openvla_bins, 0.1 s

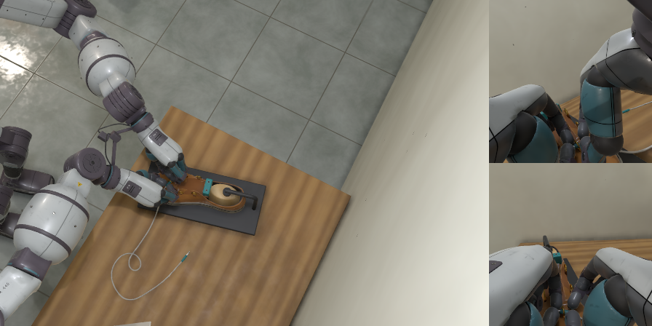R -209 65 1612, 41 -1 91, 70 64 -31, 0, tips 23 44 134, 28 68 136, 9 56 78. L -192 42 1619, 19 67 72, -79 -32 52, 0, tips 24 -49 133, 28 -66 136, 9 -55 81. Base. Camera 1613, 5 -34 -94

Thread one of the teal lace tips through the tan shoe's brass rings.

128 128 128 128 128 128 16 128 127 128 128 129 128 128 127 132 128 128 128 128 128 128 0 128 128 128 128 128 128 128 128 127 128 128 128
